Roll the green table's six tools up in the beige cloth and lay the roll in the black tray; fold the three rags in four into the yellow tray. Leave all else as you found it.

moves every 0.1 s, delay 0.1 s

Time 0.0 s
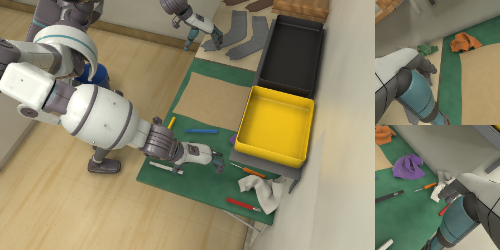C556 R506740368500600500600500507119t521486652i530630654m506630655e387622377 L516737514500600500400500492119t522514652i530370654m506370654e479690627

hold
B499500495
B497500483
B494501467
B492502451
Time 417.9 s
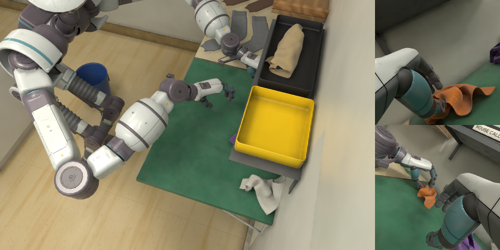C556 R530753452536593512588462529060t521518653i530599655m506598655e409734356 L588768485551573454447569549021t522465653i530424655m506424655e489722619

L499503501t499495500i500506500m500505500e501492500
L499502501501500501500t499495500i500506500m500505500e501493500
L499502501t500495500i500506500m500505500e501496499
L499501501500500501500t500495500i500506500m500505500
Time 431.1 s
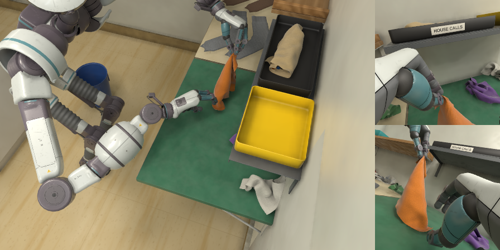C556 R517763456565569531570429510054t521521654i530595655m506595655e381766358 L548723493510584447410531532000t519454654i526437655m506442653e475695638

hold
hold
hold
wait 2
Re502493496
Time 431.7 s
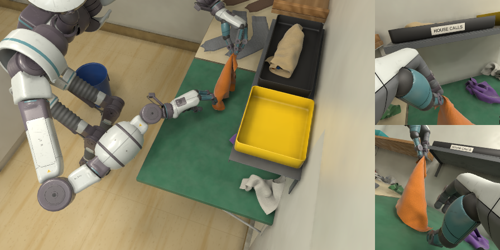C556 R517763456565569531570429510054t521521654i530595655m506595655e381766358 L548723493510584447410531532000t519454654i526437655m506442653e475695638

R500500501e504483492
Re506477489
Re506475489
Re506476490
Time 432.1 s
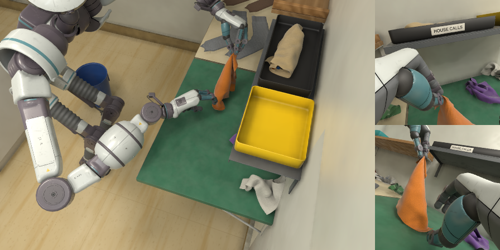C556 R517764456565569531570429510054t521521654i530595655m506595655e383758354 L548723493510584447410531532000t519454654i526437655m506442653e475695638

Re506475491
Re507475491
Re507475492
Re507476493
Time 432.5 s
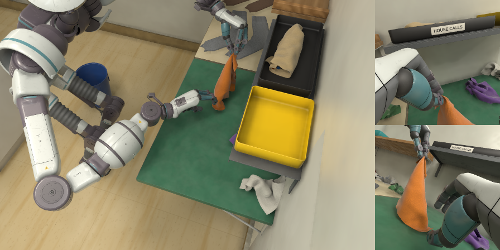C556 R517764456566569531570429510054t521521654i530595655m506595655e386748350 L548723493510584447410531532000t519454654i526437655m506442653e475695638

Re507475493
Re508475494 L500500500
R500500501e509474495
Re508475496
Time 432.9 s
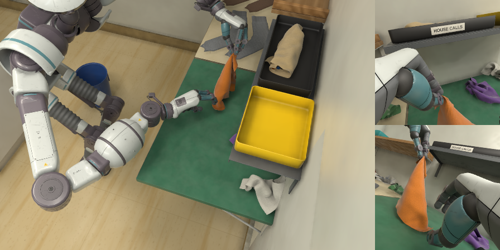C556 R517763456566569531570429510054t521521654i530595655m506595655e389738348 L548723493510584447410531532000t519454654i526437655m506442653e475695637

Re508475496
Re508475497
Re508474497
Re507478498
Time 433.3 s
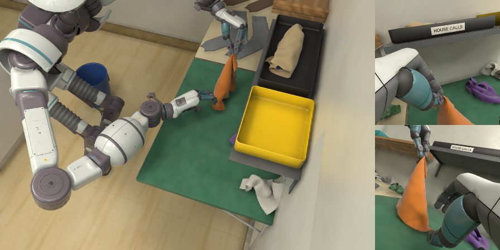C556 R517763455566569531570429509054t521521654i530595655m506595655e392728347 L548723493510584447410531532000t519454654i526437655m506442653e475695638

hold
hold
hold
hold
R501500500499498500500t500501500i500499500m500499500
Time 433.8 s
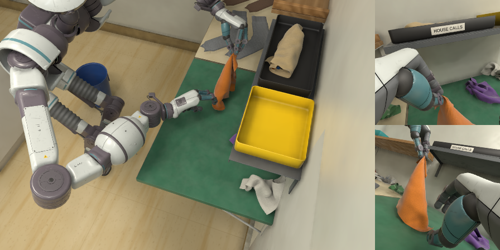C556 R517763455566569531570429510054t521521654i530595655m506595655e393725347 L548723493510584447410531532000t519454654i526437655m506442653e475695637

R502500500498497501500t500502500i500498500m500498500
R504500499497496501500t500504500m500499500
R505501498497494502500t501508499i500496500m500498500
R507501497496492503500t500501500i500499500m500499500
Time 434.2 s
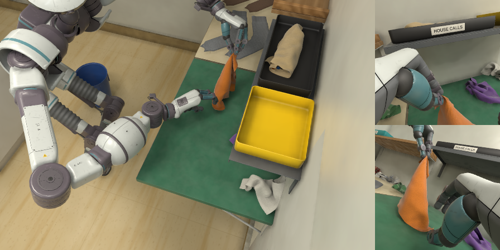C556 R518764455563571532570431517048t521525653i530593655m506594654e393723346 L548723493510584447410531532000t519454654i526437655m506442653e475695638

R508500497495490504500t500504499i500497499m500497499
R509501497494489504500t500499500i500499500m500499500
R510501497493488504500t500501500i500498500
R510501497493488504500t500506499i500496500m500498500
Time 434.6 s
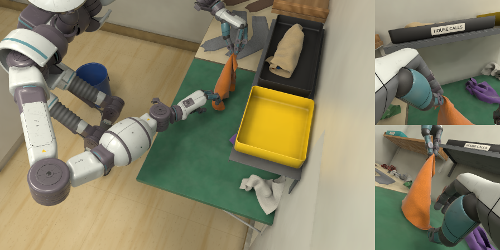C556 R522765454554577535570436533044t522527653i530591654m506592654e397713347 L548723493510584447410531532000t519454654i526437655m506442653e475695637

R511501497493488505500t500501500i500498500
R510501497493488505500t500501500m500499500
R510501497493488505500t500505500i500496500m500498500
R509502497494489504500t500500501i500498500m500498500
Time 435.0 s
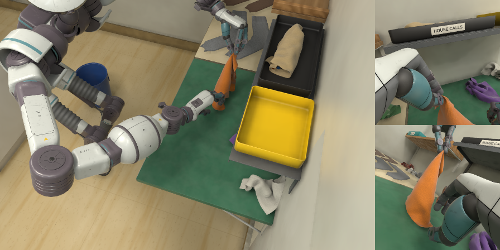C556 R525765453542583535566445551039t522529653i530588654m506590654e404698350 L548723493510584447410531532000t519454654i526437655m506442653e475695637

R508502497494490504500t500501500m500499500
R507503498495491504500t500507498i500495499m500496499
R506502499496492504500t500499500i500499500m500498500
R505504501497494503500t500502500i500499500m500499500
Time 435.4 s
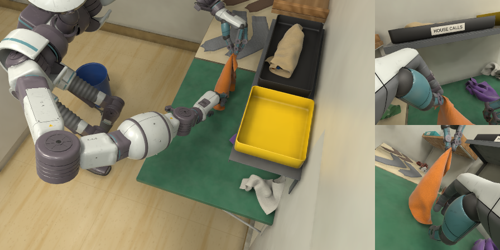C556 R528767452533588535561452563030t522535652i530583654m506587654e411689355 L548723493510584447410531532000t519454654i526437655m506442653e475695637

R504504503497495502500t500506499i500497499m500499500
R504506506497495502500t500498501i500502501m500499501
R505506508497495502500
R506506509498496502500i500503501
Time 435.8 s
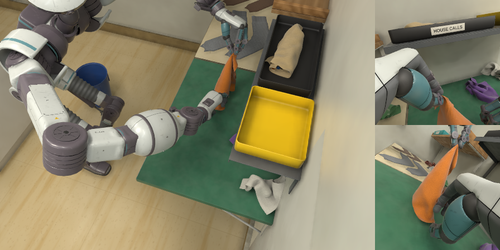C556 R530769454528590533557456569032t522533653i530585655m506586655e416685359 L548723493510584447410531532000t519454654i526437655m506442653e475695637

R505506509498497502500t500497500
R504506507498498502500
R503503505499498501500e506501504
R501502503
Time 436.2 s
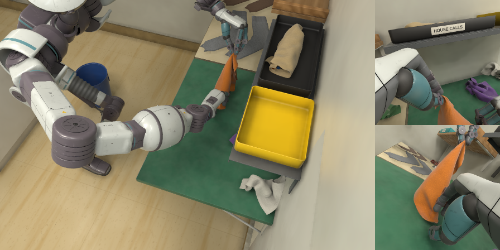C556 R531771457525591532556459572035t521530653i530585655m506586655e421684362 L548723493510584447410531532000t519454654i526437655m506442653e475695637

hold
R500499500
L500500500
hold
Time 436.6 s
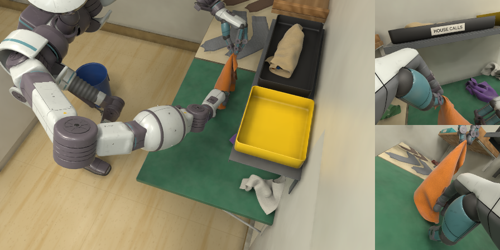C556 R531771457525591533556459572035t521530653i530585655m506586655e421685362 L548723493510584447410531532000t519454654i526437655m506442653e476695637

hold
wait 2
R500501502497499502500
R500501503494498504500
R500501505491498506500
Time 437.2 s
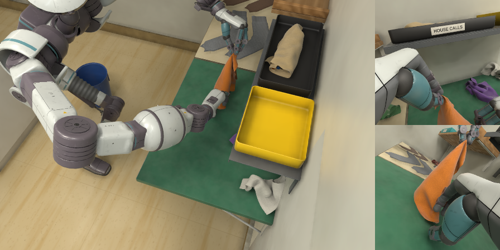C556 R531771457523592531555462574035t521530653i530585655m506586655e423680365 L548723493510584447410531532000t519454654i526437655m506442653e476695637

R500502504489497508500
R500502504490497507500
R500502503492498506500t500502500i500498500m500498500
R500501502t500505500i500495500m500494500
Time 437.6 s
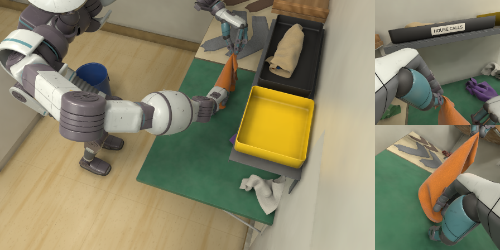C556 R531772459513597519556477580035t521531653i530585655m506586655e430666377 L549723493510584447410531532000t519454654i526437655m506442653e476695637

R501500502498500501500i500495500
R501500501t500504500i500495500m500494500
R501500502t500504500i500494500m500494500
R501500503501500499500i500494500m500494500
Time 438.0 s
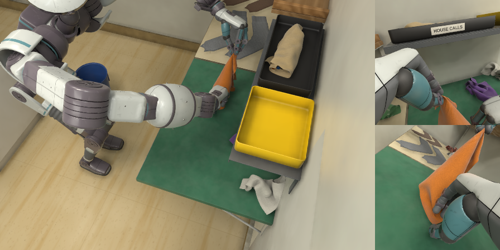C556 R531772459511598516556480581024t522535653i530580655m506579655e432664379 L548723493510584447410531532000t519454654i526437655m506442653e476695637

R501500503502500499500t500504500i500494500m500494500
R501501502502500499500t500504500i500494500m500494500
R502500502502500499500t500504500i500494500m500494500
R502500503503500498500t500504500i500494499m500494499
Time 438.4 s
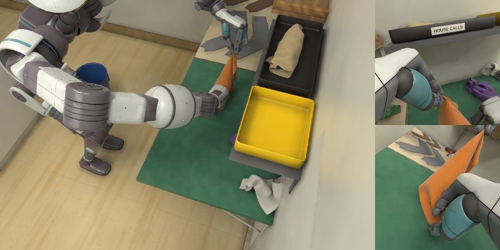C556 R532773460513598518556478580012t522540653i530573655m506572655e431666378 L548723493510584447410531532000t519454654i526437655m506442653e476695637

R501500503503500498500t500504500i500494499m500494499
R501501502502500498500t499504500i500494500m500494500
R502500502502500498500t499504500
R501501502502500499500t500505500i500495500m500495500
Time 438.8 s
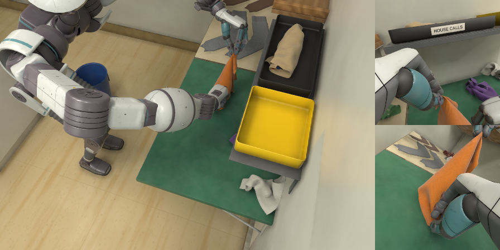C556 R532772461515597521555474579000t521544653i530566655m506564655e431670375 L548723493510584447410531532000t519454654i526437655m506442653e476695637

R500501501502500499500t500505500i500495499
R501500501502500499500t500505500
Rt500506500
Rt500506500
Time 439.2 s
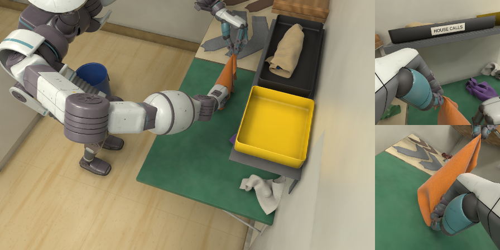C556 R533773462516596524554471579000t521548654i530563655m506561655e430673373 L548723493510584447410531532000t519454654i526437655m506442653e476695637

Rt500506499i500498499
Rt501512496i499491497m500496498
Rt502521491i499484494m500493496
Rt503528488i498479491m501491495
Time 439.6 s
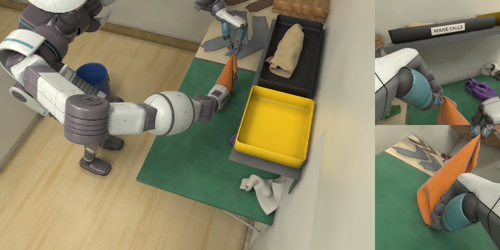C556 R533773462516596524554471579000t521551654i530564655m506561655e430673373 L548723493510584447410531532000t519454654i526437655m506442653e476695637

hold
hold
Ri495484492
Ri495484493
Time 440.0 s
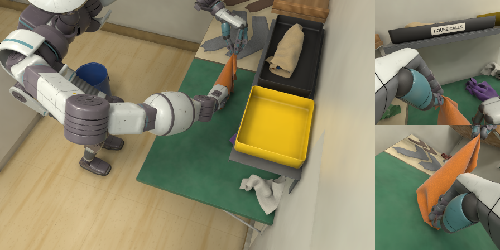C556 R533773462516596524554471579000t521553653i534560654m507559654e430673373 L548723493510584447410531532000t519454654i526437655m506442653e476695637

Ri494485493
hold
Ri500482492
hold
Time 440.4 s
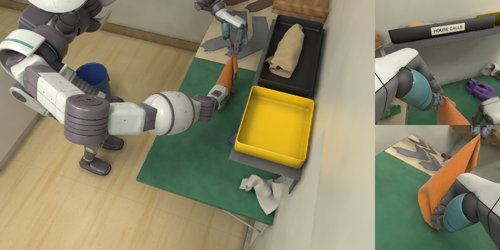C556 R533773462516596524555471579000t518553653i529561654m507560654e430673373 L548723493510584447410531532000t519454654i526437655m506442653e476695637

hold
hold
Rt507527489
hold
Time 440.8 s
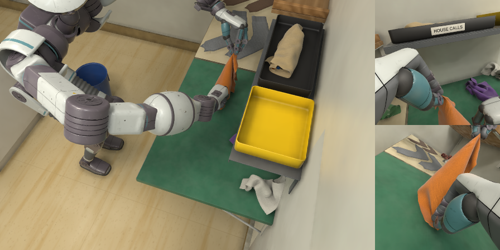C556 R533773462516596524555471579000t517551653i526560654m507560654e430673373 L548723493510584447410531532000t519454654i526437655m506442653e476695637

hold
hold
hold
hold
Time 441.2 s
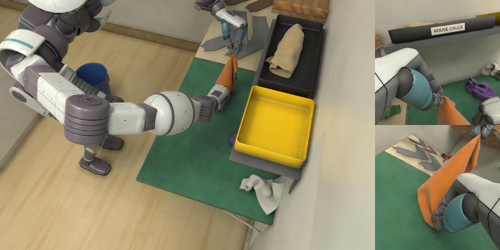C556 R533773462516596524554471579000t517551653i526560654m507560654e430673373 L548723493510584447410531532000t519454654i526437655m506442653e476695637

hold
hold
hold
hold
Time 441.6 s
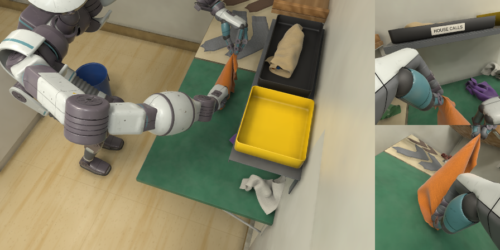C556 R533773462516596524554471579000t517551653i527560654m507560654e430673373 L548723493510584447410531532000t519454654i526437655m506442653e476695637

hold
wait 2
R499498499t507523491i502486495m500494497
R498497497501500500500t505514495i502493497m500498498
R497494495502500500500t504501499i503504500m499506500
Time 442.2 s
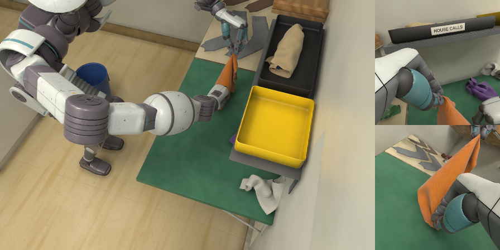C556 R532772462517596525554470578000t518552653i528562654m506560654e429673373 L549723493510584447410531532000t519454654i526437655m506442653e476695637

R496493493503501500500t503500500i501503500m500504500
R496490492503501501500t503496501i501505500m500506501
R495490491503501501500i500503500
R495489491504501501500t502494501i500505500m500506501
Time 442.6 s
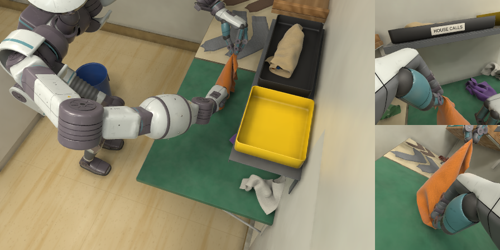C556 R531768459516595528556468577000t520550653i530567655m506566655e425673369 L548723493510584447410531532000t519454654i526437655m506442653e476695637

R494490490504502501500t501498500i500501500m500502500
R494490491504502502500t500496500i500504500m500504500 L499498499501501500500
R494491492505502503500t500499500i500501500m500501500 L498496498501502500500
R494491491505502504500t500495500i500504500m500504500 L497493498501503499500
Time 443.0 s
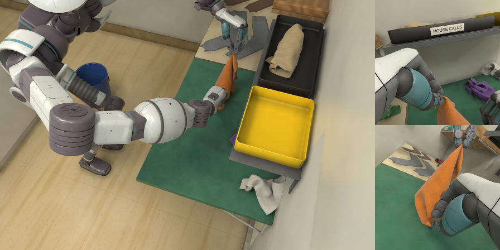C556 R528764455515593534559464573004t521546653i530570654m506570655e420674365 L548722493510585448411531533000t519454654i526437655m506442653e476695637

R494491490506502504500t500498500i500501500m500501500 L495491498502504498500e499493500
R493490490506503505500t500495500i500504500m500504500 L493487497503506498500e499489499
R492491490507503506500t500499500i500501500m500501500 L492484496504507498500
R492492489507503507500t500496500i500504500m500504500 L492482495504508498500
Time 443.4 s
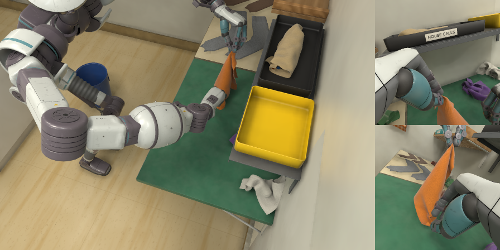C556 R525760452510591541564463567011t521542653i530573654m506573655e416674362 L545718492508586450415532541000t519454654i526437655m506442653e476691637

R492491489507504508500t500499500i500501500m500501500 L492480495504509497500
R492490490508504508500t500496500i500504500m500504500e488504491 L491479494504510497500
R491490490509504508500t500499500i500501500m500501500e486511488 L489478494504510497500
R492491489509504509500t500496500i500504500m500504500e486509489 L489477493503510497500
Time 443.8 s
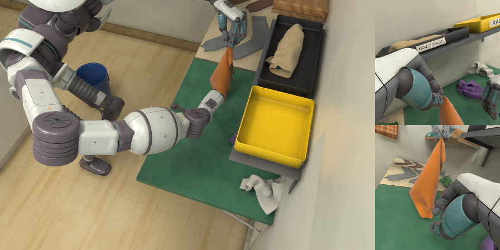C556 R521756448502586551572463559016t521540653i530576654m506576655e410676358 L541709490506589454422533554000t518454654i526437655m506443653e476687635

R492491489509504509500t501499500i500501500m500501500e488508491 L490478493503510497500
R493491491509504509500t501496500i500504500m500504500e488509491 L491479495503510497500
R492492491509504508500t500499500i500501500m500501500e486513489 L491480495503510497500
R492492492510504508500t500496500i500504500m500504500 L492481494502510497500
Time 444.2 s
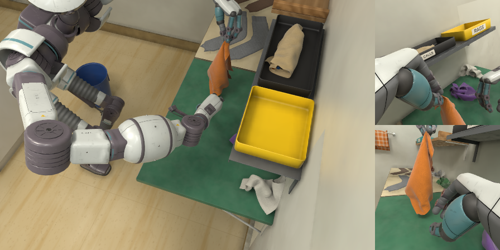C556 R517752444495578562580465550022t521537653i530579654m506579655e405680354 L537700487503590458433533566000t518454654i526437655m506443653e477684633

R493491493510505508500t500499500i500501500m500501500 L492482494501509498500
R494493494510505508500t500496500i500504500m500504500 L493484495501508498500
R495493495509504506500t500493500i500506500m500506500 L495486496501507498500
R497496497506502504500i500506500 L497491497500505498500
